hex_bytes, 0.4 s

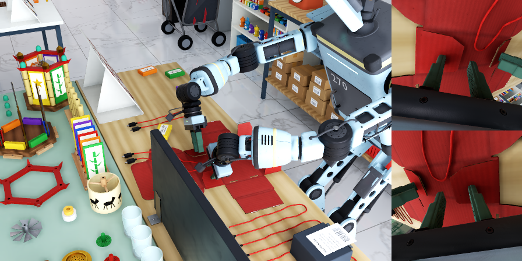R 23 949 1281, 19 84 -51, -29 54 79, 37. L 68 953 1163, -19 84 51, -30 -54 78, 36. Base. Camera 987, 1 56 83, 100 -1 0

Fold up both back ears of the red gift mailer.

7FE80D859800800800A8E7FE7EA851800800800AC3800800800
